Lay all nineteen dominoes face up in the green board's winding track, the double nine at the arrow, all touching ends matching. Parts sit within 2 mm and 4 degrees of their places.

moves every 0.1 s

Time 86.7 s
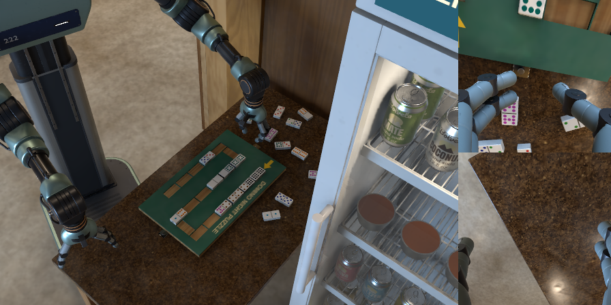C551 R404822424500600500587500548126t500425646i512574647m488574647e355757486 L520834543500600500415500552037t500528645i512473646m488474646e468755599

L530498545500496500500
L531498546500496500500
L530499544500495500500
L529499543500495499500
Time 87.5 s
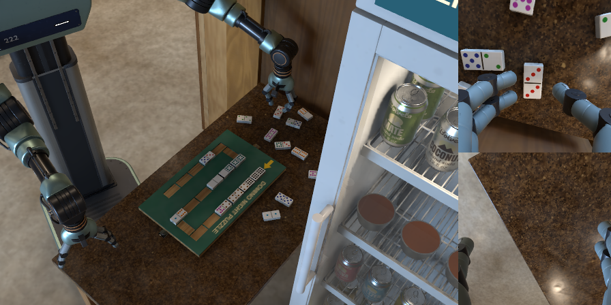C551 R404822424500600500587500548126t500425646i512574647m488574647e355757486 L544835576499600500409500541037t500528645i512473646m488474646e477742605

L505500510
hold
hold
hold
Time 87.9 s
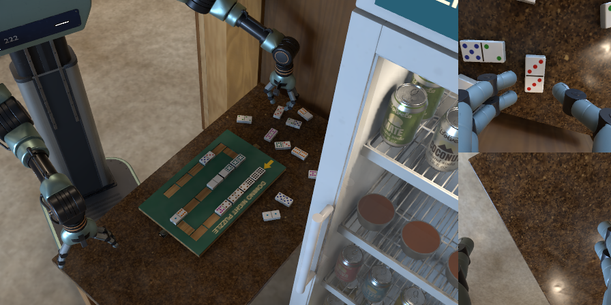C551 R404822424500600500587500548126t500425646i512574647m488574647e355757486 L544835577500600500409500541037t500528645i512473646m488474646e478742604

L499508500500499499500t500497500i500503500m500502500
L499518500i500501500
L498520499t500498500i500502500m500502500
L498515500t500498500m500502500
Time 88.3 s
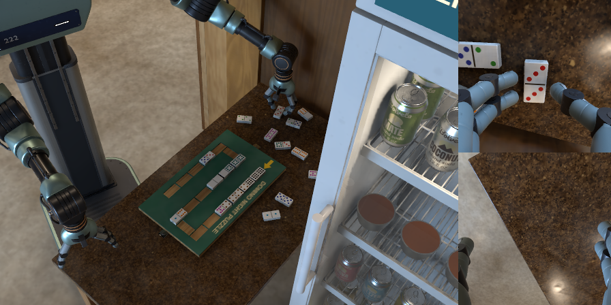C551 R404822424500600500587500548126t500425646i512574647m488574647e355757486 L545842577500600500409500541033t500525645i512475646m488475646e477746599

L499509500t500494498i500505499m500505499
Lt500496500i500504500m500505500
L498499501t500496500
Lt500498501i500503501m500504501
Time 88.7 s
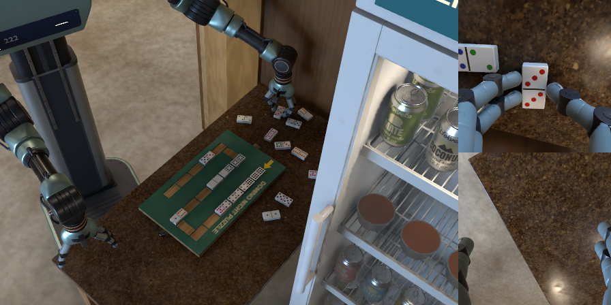C551 R404822424500600500587500548126t500425646i512574647m488574647e355757486 L544844577500600500409500541025t500521645i512479646m488479646e477747596

Lt500497501i500504501m500499501
Lt500502500m500499500
Lt500498499i500501499m500503499
Lt500494498i500504498m500507498
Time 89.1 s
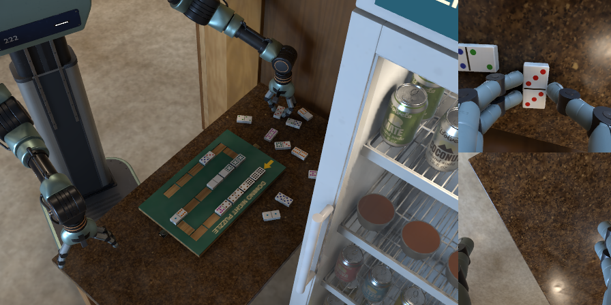C551 R404822424500600500587500548126t500425646i512574647m488574647e355757486 L545844577500600500409500541025t500521645i512480647m488479647e477747596

L499498500t500489496i500506497m500509497
L499490500t500489496i500507497m500509497
L498482500i500507498
L493483497500501500500
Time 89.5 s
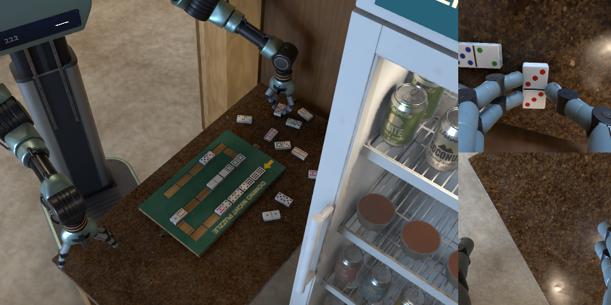C551 R404822424500600500587500548126t500425646i512574647m488574647e355757486 L544840577501600500409500541021t500519645i512481646m488481646e477746600

L486490491500502500500
L477495483500503500500
L471497478500504500500
L465498473500505500500
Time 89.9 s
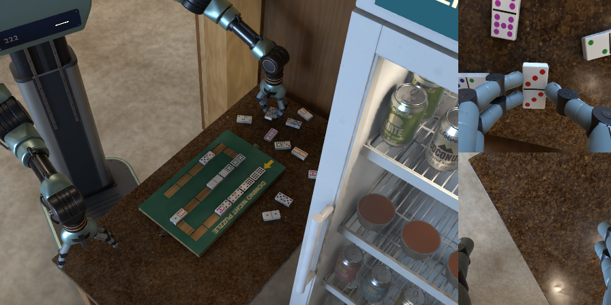C551 R404822424500600500587500548126t500425646i512574647m488574647e355757486 L535839569501600500411500545021t500519645i512481646m488481646e474745607

L461499470500506500500
L461497470500506500500
L460495469500506501500
L460494469500506501500
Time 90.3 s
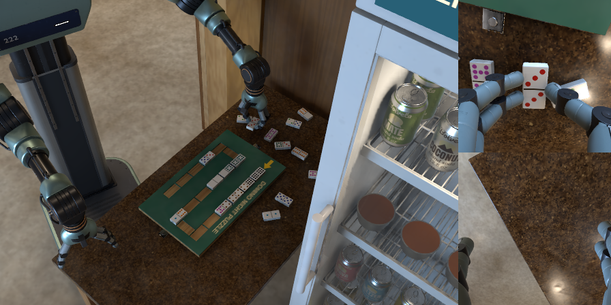C551 R404822424500600500587500548126t500425646i512574647m488574647e355757486 L520838557501600501415500552021t500519645i512481646m488481646e470748611

L460494469499507501500
L460493469499507500500
L460492470500506500500
L463491472500505500500
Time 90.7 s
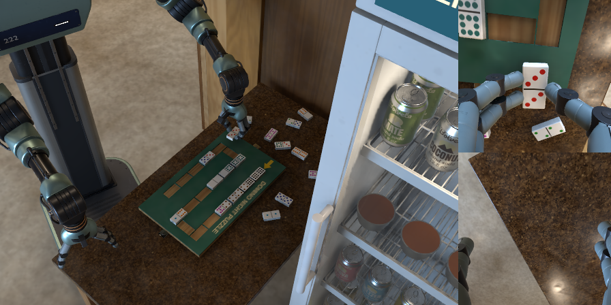C551 R404822424500600500587500548126t500425646i512574647m488574647e355757486 L502835543501600500421500561021t500519645i512481646m488481646e463754609

L468491475500505500500
L476493481500504500500
L482495486500503501500
L491497494
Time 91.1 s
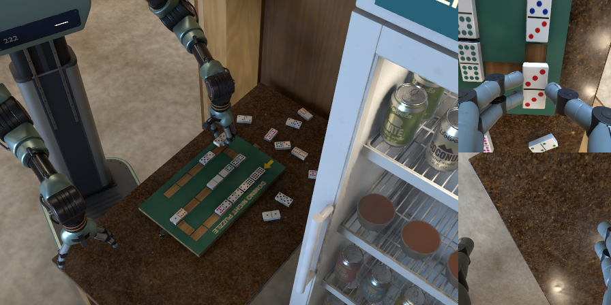C551 R404822424500600500587500548126t500425646i512574647m488574647e355757486 L493833535500600500424500565021t500519645i512481646m488481646e456761605

L496498498
hold
hold
L496506497
L493514493500501499500
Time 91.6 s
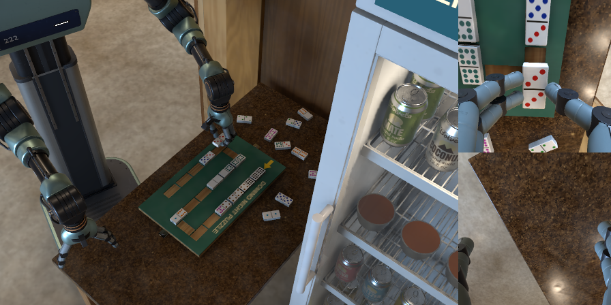C551 R404822424500600500587500548126t500425646i512574647m488574647e355757486 L492834534500600500424500565021t500519645i512481646m488481646e455762604

L493516494
L497514498t500492498i500505499m500506499
L499510501t500497499i500502499m500502499
L499505501t500501500i500499500m500499500
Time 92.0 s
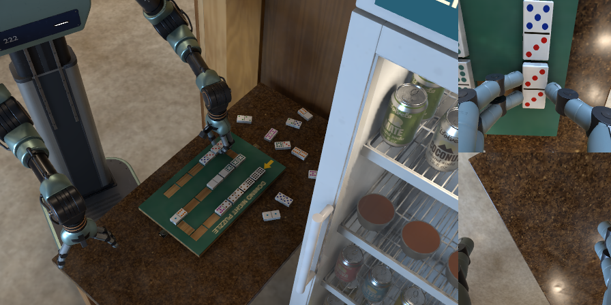C551 R404822424500600500587500548126t500425646i512574647m488574647e355757486 L491840533501600500425500566022t500520645i512480646m488481647e451765600

L499501501t500502500i500498500m500498500
Lt500503500i500497500m500497500
Lt500504500i500496500m500496500
Lt500505500i500495500m500495500
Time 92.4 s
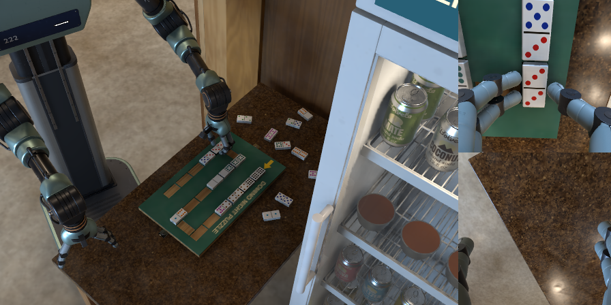C551 R404822424500600500587500548126t500425646i512574647m488574647e355757486 L491841533501600500425500566028t500523645i512477646m488478647e451766600

Lt500504500
Lt500503500m500497500
L499498500
L499492500
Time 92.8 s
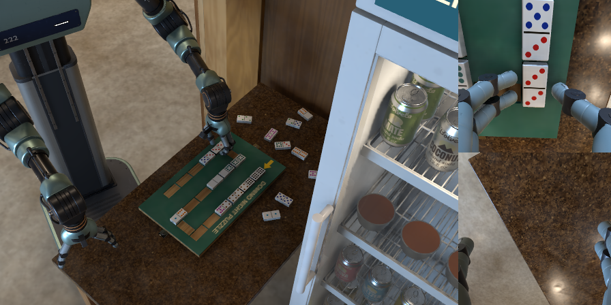C551 R404822424500600500587500548126t500425646i512574647m488574647e355757486 L491841533501600500425500566036t500527645i512474646m488474647e451766600

L499485501500501500500
L502485507500505500500
L506489513500509500500
L512491521500516500500
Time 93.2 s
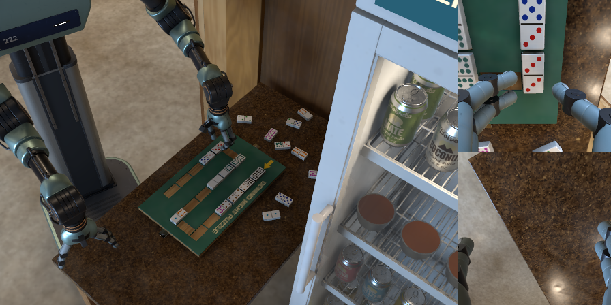C551 R404822424500600500587500548126t500425646i512574647m488574647e355757486 L492836535501600500429500571037t500527645i512474646m488473647e454762604

L517493528500522500500
L521496534500527500500
L523498538500530501500
L524498539500531501500
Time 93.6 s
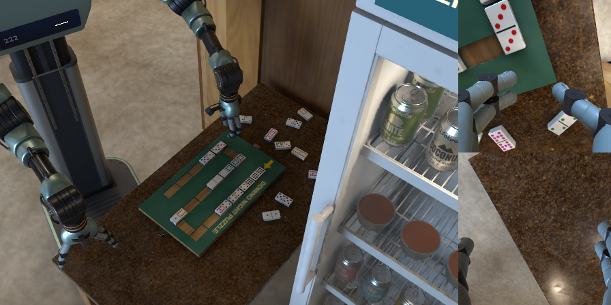C551 R404822424500600500587500548126t500425646i512574647m488574647e355757486 L501834549500600500460500592037t500527645i512474646m488473647e464750615

L523498538500530500500
L521500535500528500500
L519501532500526500500
L514502524500519500500
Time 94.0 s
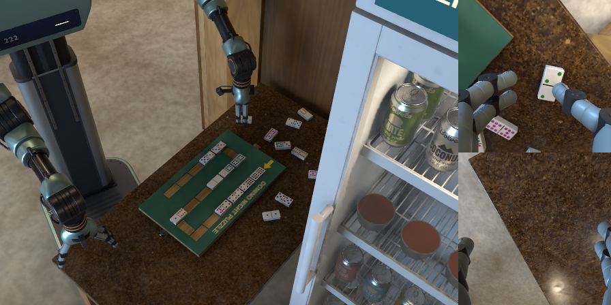C551 R404822424500600500587500548126t500425646i512574647m488574647e355757486 L511835564500600500501500600037t500527645i512474646m488473647e472736621

L509502517500513500500
L504501509500507500500
hold
hold
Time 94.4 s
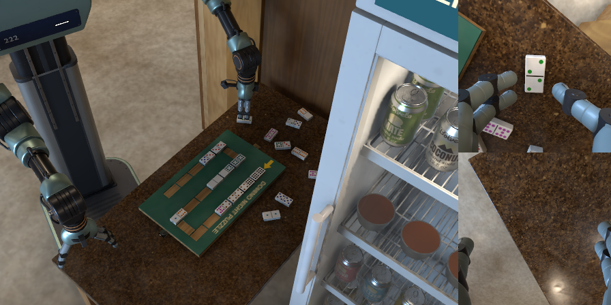C551 R404822424500600500587500548126t500425646i512574647m488574647e355757486 L513835568500600500513500599037t500527645i512474646m488473647e473734622

hold
hold
L499508501t500498500i500502500m500503500
L498517501t500497500
L497519500500499500500t500498500
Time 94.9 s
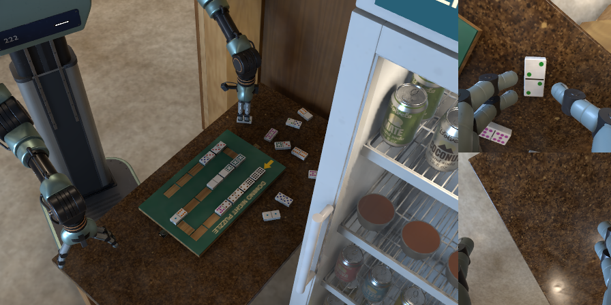C551 R404822424500600500587500548126t500425646i512574647m488574647e355757486 L513839568500600500513500599034t500526645i512475646m488475647e470739621

L498515500t500497500i500502500m500503500
L499510500i500503500m500503500
Lt500496500i500504500m500505500
Lt500496500i500504500m500505500
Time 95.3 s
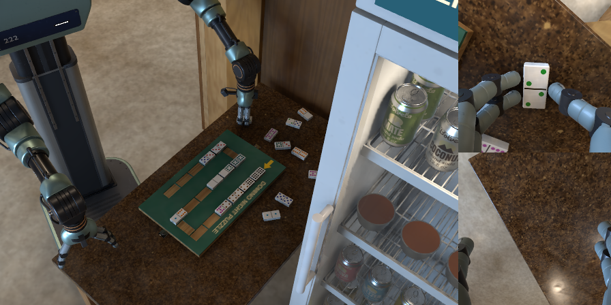C551 R404822424500600500587500548126t500425646i512574647m488574647e355757486 L513844568500600500513500599028t500523645i512478646m488479647e467744618

L498499501t500496500i500504500m500505500
Lt500499500i500504500m500502500
Lt500501500i500501500m500500499
Lt500496499i500502500m500504499
Lt500491497i500504498m500507498
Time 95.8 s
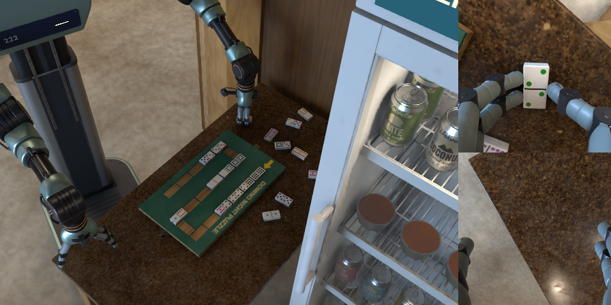C551 R404822424500600500587500548126t500425646i512574647m488574647e355757486 L513844568500600500513500599024t500522645i512480647m488481647e467744619

L499498501t500488496i500507497m500509497
L499490500
L499482499i500507498m500509497
L495482494500498499500
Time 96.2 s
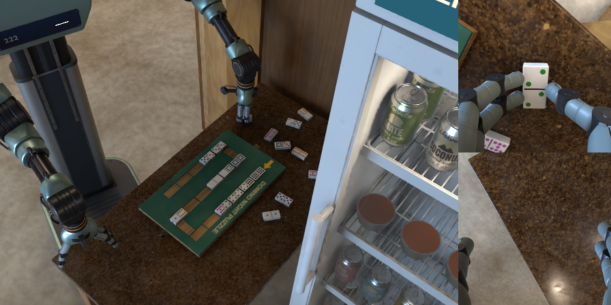C551 R404822424500600500587500548126t500425646i512574647m488574647e355757486 L513841568500600500513500599021t500520645i512481646m488482646e469740620

L488487487500495500500
L481492477500491500500
L475496469500488500500
L471495463500486500500
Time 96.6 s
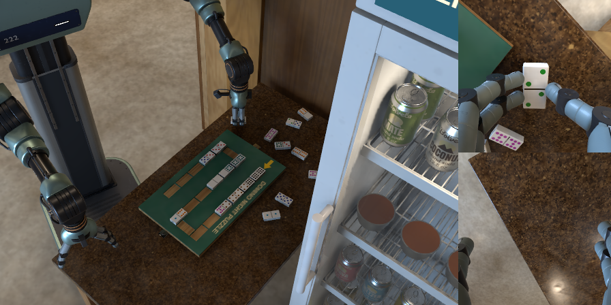C551 R404822424500600500587500548126t500425646i512574647m488574647e355757486 L506838559500600500501500600021t500520645i512481646m488482646e467743619

L468492459500485500500
L467493458500484500500
L466497457500484500500
L467499457500484500500
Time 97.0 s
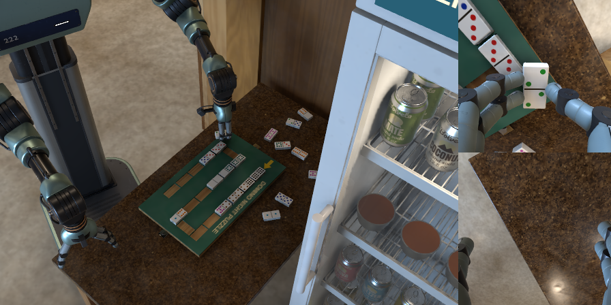C551 R404822424500600500587500548126t500425646i512574647m488574647e355757486 L493836541500600500478500597021t500520645i512481646m488482646e457758610

L467499458500484500500
L467499459500484500500
L466498457500484500500
L466498457500484499500
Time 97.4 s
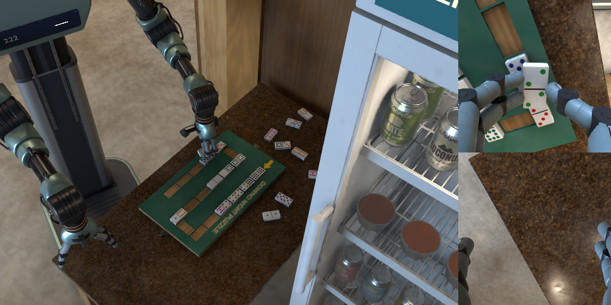C551 R404822424500600500587500548126t500425646i512574647m488574647e355757486 L479836523500600500455500589021t500520645i512481646m488482646e442771593

L467499458500485499500
L467497458500484500500
L467495459500484500500
L469493461500485500500
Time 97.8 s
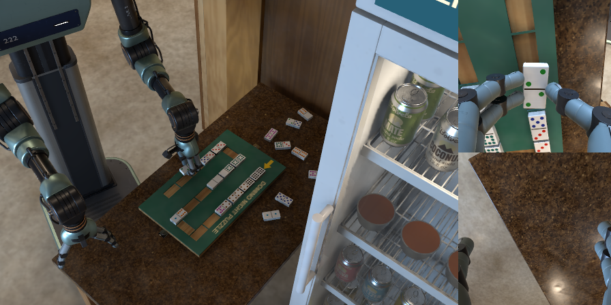C551 R404822424500600500587500548126t500425646i512574647m488574647e355757486 L466835505500600500435500576021t500520645i512481646m488482646e427776574

L473493466500488500500
L480495475500491500500
L486496483499493500500
L492497492
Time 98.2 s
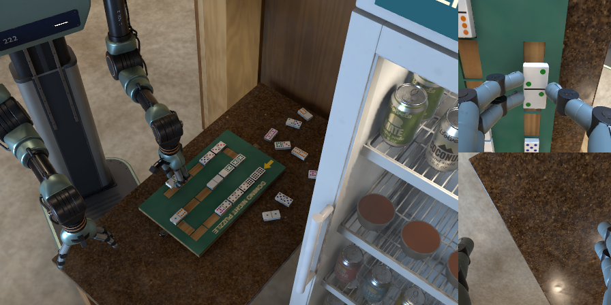C551 R404822424500600500587500548126t500425646i512574647m488574647e355757486 L457833493500600500425500566021t500520645i512481646m488482646e418775563

hold
L499499501500500500500
hold
L499501500
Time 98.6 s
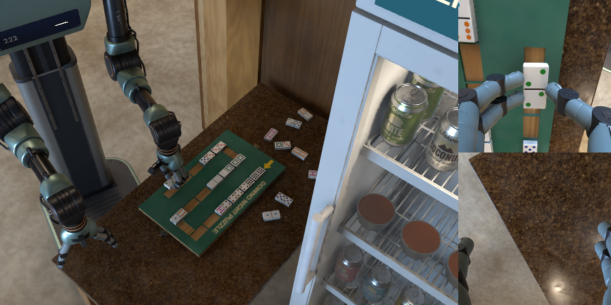C551 R404822424500600500587500548126t500425646i512574647m488574647e355757486 L456833492500600500424500565021t500520645i512481646m488482646e417775562

L497507497500501500500
L495514494501502500500
L496517495
L499514499t500492498i500505499m500506499
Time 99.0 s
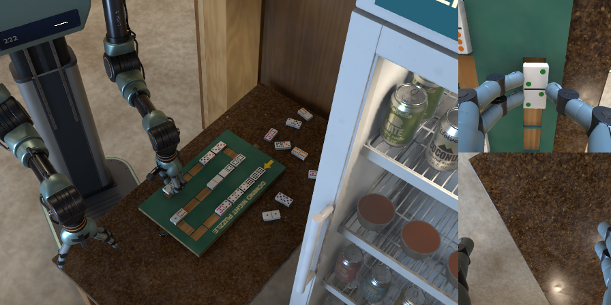C551 R404822424500600500587500548126t500425646i512574647m488574647e355757486 L455838490500600501425499566021t500520645i512481646m488482646e417775560

L500509501t500497499i500502499m500502499
L500505501t500501500i500499500m500499500
L500502501t500502500i500498500m500498500
Lt500503500i500497500m500497500
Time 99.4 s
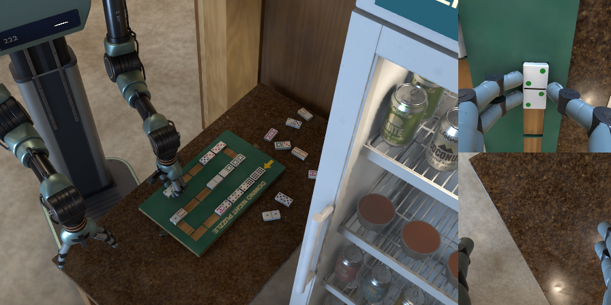C551 R404822424500600500587500548126t500425646i512574647m488574647e355757486 L455841490500600501425499566024t500522645i512480646m488481646e418775560

Lt500504500i500496500m500495500
Lt500505500i500494500m500492500
Li500494500m500492500
Li500494501m500493500
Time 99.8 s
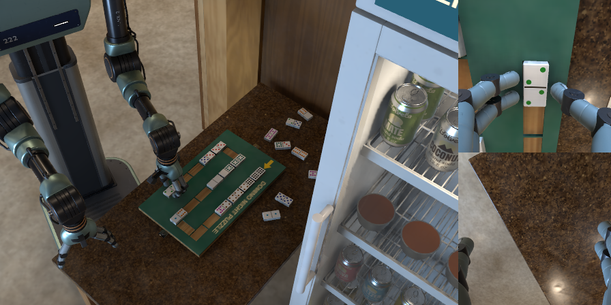C551 R404822424500600500587500548126t500425646i512574647m488574647e355757486 L455841490500600501425499566034t500526645i512475646m488475646e418775560

L499498500i500495501m500494501
L499492500t500501500i500496501
L499485500m500501500
L499482501499500500500i500501500m500503500
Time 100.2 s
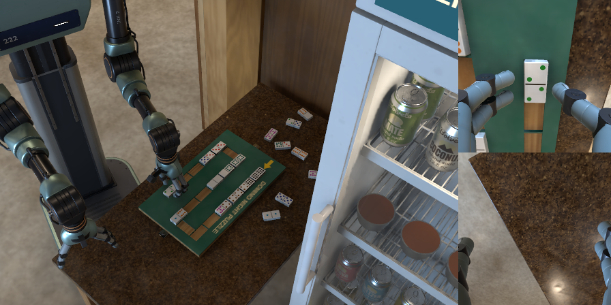C551 R404822424500600500587500548126t500425646i512574647m488574647e355757486 L455838490500600501425499566040t500528645i512471647m488470647e417775560

L499483501i500502500
L499490501499500500500m500502500
Li500502500
hold
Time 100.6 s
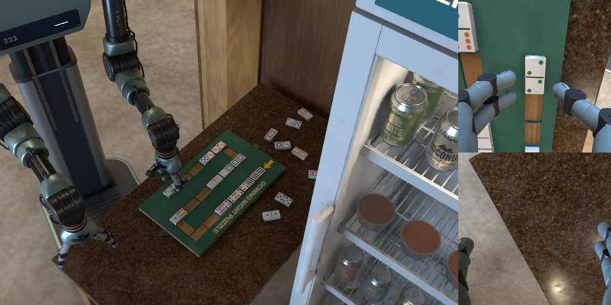C551 R404822424500600500587500548126t500425646i512574647m488574647e355757486 L455834490500600500425500566038t500528645i512473647m488473647e416775561

hold
B500504495
B502517483
B504533467
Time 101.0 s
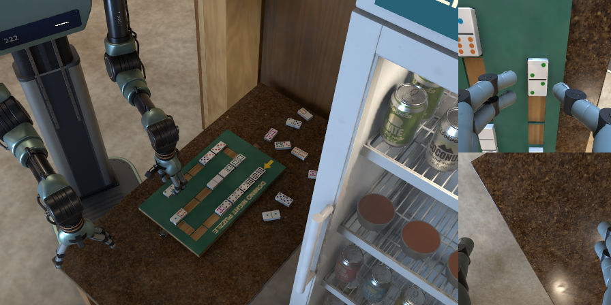C551 R402822423500600501589499546126t500425646i512574647m488574647e356757487 L455833488501600500428500569038t500528645i512473647m488473647e419775560

B505544455
B506547451
B505541457
B503528470
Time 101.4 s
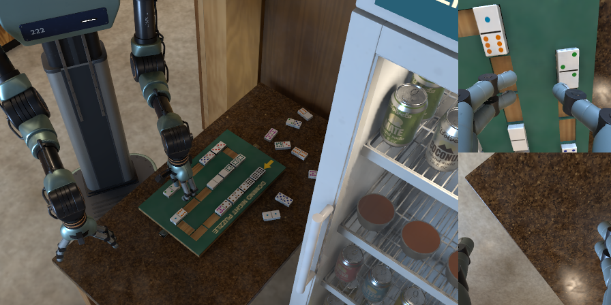C551 R404822426499600500594501534126t500425646i512574647m488574647e363757495 L464834483499600500437500578038t500528645i512473647m488473647e435775559

hold
hold
hold
hold
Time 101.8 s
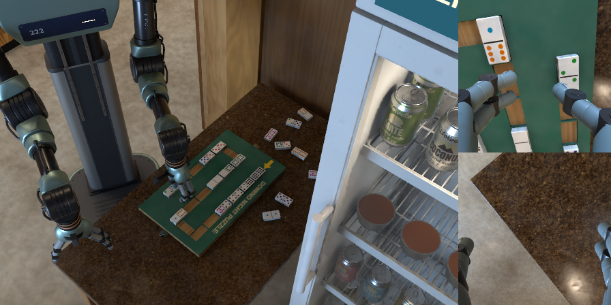C551 R400822425500600501595500532126t500425646i512574647m488574647e364757496 L462833482500600500438500578038t500528645i512473647m488473647e437775558

hold
hold
hold
hold
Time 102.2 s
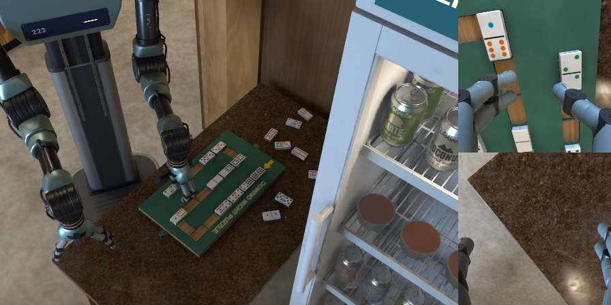C551 R402822426500600500595500533126t500425646i512574647m488574647e364757496 L464834483500600500438500578038t500528645i512473647m488473647e438775558

hold
L504499506
L512499512500499500500
L521499520500497500500
